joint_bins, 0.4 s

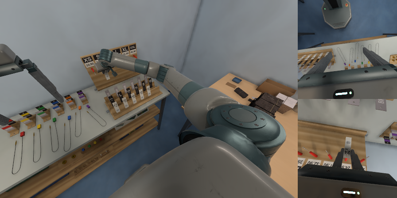R joints 69 28 -62 86 -145 76 -129, 858 -175 179, 71 0 -71, 0 100 0, 27. L joints 117 35 -87 116 -62 96 -97, 473 131 372, 0 0 -100, 0 100 0, 128. Torso joints 707. Base. Camera 119 -46 621, 53 -39 -75, -60 -80 0

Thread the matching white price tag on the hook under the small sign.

129 127 128 126 129 128 127 90 128 128 128 128 128 128 128 255 128 128 128 128
